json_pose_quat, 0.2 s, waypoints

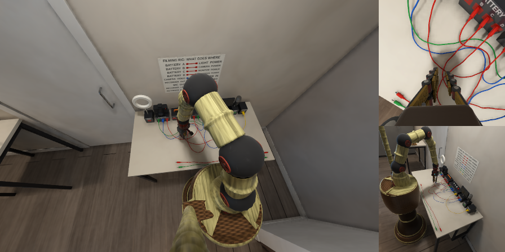R 485 183 87, 3 1 -100, 66 -75 1, 20. Base. Head -6 61. Camera 44 188 1051, 48 -5 -88, -11 -99 0
{"arm": {"position": [0.485, 0.183, 0.087], "rotation": [0.001, -0.936, -0.351, -0.016], "gripper": 0.020}, "base": [0.000, 0.000, 0.000], "head": [-0.109, 1.065]}

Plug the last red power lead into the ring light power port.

{"arm": {"position": [0.431, 0.197, 0.088], "rotation": [0.005, -0.888, -0.459, -0.012]}}
